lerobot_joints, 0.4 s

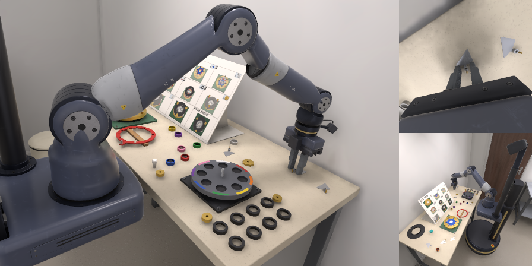R joints 18 64 51 0 65 -8, 635 -188 15, -1 0 -100, -16 -99 1, 23. Torso joints 488. Base. Camera -108 -571 468, 59 68 -43, 78 -62 9
{"j1.pos": 18.0, "j2.pos": 63.9, "j3.pos": 51.4, "j4.pos": -0.4, "j5.pos": 64.9, "j6.pos": -8.5, "grip.pos": 21, "t1.pos": 487.6, "forward.pos": 0.0, "left.pos": 0.0, "turn_left.pos": 0.0}

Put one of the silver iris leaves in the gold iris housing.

{"j1.pos": 18.0, "j2.pos": 63.9, "j3.pos": 51.3, "j4.pos": -0.4, "j5.pos": 65.1, "j6.pos": -8.4, "grip.pos": 0, "t1.pos": 487.6, "forward.pos": 0.1, "left.pos": 0.0, "turn_left.pos": 0.0}
